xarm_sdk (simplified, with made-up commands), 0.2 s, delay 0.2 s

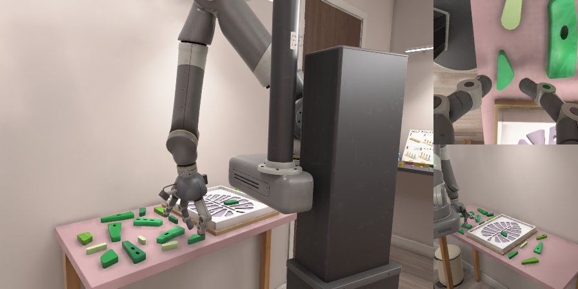R 269 224 900, 6 -16 -99, 96 27 1, 35, tips 0 -30 176, 30 125 157, 0 28 178, -30 123 159. Base. Camera -535 515 1259, 91 -41 -12, -41 -91 1
arm.set_servo_cartesian([268.9, 223.9, 900.2, 179.2, 9.7, 105.5])
arm.set_gripper_position(195)
arm.move_thumb(0.0, -30.3, 175.7)
arm.move_index(30.3, 125.1, 156.6)
arm.move_middle(0.0, 27.9, 178.2)
arm.move_ring(-30.3, 122.7, 158.8)
base.move(0.0, 0.0, 0.0)

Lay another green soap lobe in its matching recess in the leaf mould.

arm.set_servo_cartesian([268.8, 224.0, 876.1, 179.2, 9.5, 105.4])
arm.set_gripper_position(199)
arm.move_thumb(0.0, -30.8, 175.9)
arm.move_index(30.3, 125.5, 156.5)
arm.move_middle(0.0, 28.3, 178.3)
arm.move_ring(-30.3, 125.2, 156.4)
base.move(0.1, 0.0, 0.0)
